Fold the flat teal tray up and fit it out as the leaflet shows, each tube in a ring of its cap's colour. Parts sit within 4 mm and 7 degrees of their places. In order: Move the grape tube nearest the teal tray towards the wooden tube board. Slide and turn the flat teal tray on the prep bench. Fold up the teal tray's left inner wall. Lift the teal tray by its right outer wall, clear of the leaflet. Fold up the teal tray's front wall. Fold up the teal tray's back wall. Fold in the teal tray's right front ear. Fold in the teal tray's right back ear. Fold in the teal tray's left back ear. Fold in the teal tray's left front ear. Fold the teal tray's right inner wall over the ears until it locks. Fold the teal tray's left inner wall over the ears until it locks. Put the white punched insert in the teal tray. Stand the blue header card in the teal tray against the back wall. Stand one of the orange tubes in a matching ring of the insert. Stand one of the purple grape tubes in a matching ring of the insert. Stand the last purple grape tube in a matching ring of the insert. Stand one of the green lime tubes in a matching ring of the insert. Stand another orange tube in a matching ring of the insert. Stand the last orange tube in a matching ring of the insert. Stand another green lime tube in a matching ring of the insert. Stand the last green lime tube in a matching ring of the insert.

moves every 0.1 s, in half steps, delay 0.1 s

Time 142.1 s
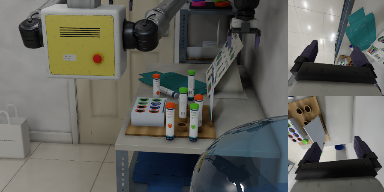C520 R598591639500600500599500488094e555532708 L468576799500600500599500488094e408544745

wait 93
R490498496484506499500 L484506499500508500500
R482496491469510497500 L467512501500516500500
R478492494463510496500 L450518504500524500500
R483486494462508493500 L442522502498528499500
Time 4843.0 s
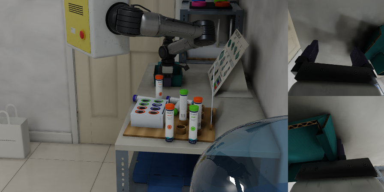C520 R530668751500600498493498400009e566586688 L536664842500600499494499400092e458604820

L497528479
L496518472
L496510469
L496506472
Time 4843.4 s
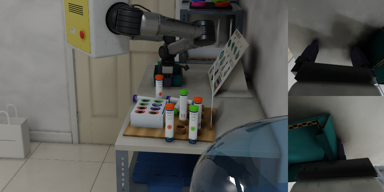C520 R530668751500600498493498400009e566586688 L536668837500600500493500400092e457607820

L496506476
L497504479
L497502482
L497502482
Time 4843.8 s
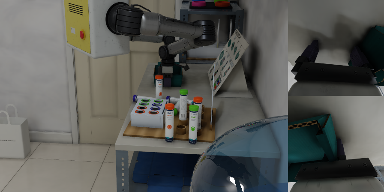C520 R530668751500600498493498400009e566586688 L535668833500600500494500400091e456608820

L498502485500500500503
hold
L498498487496502500500
L499490483490502501500
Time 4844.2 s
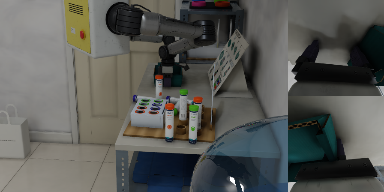C520 R530668751500600498494498400009e566586687 L535668833500600500494500400091e455608820

L498486477483500501500
L497486470476500501490
L498490461468502502500
L497494451464502501480
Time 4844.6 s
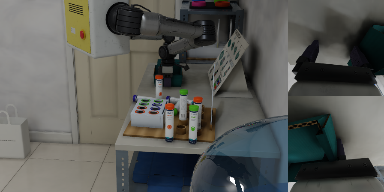C520 R530668751500600498494498400009e566586687 L535663831499599486494486401090e456607820

L497500444466500502500
L496500453470500503500
L497506463
hold
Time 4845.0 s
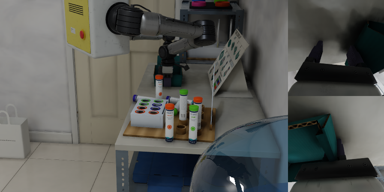C520 R530668751500600498494498400009e566586688 L535662822498594466494466406069e457609819

L499502494498500499500
hold
hold
L499496483492500502487
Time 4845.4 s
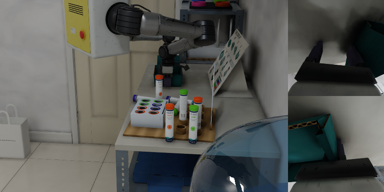C520 R530668751500600498494498400009e566586688 L535662822498594466494466406070e456609819

L497492467483500501483
L496490460483500501500
L495490462487500502500
L497488475488500500500
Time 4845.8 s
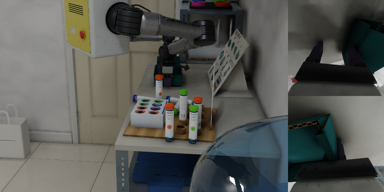C520 R530668751500600498494498400009e566586688 L534660815497589455494455411059e456611818

L498484492490500501500e501490506
L499474502493500500500e502484508
R499520497496500500500 L500466504494500501500
L497468489
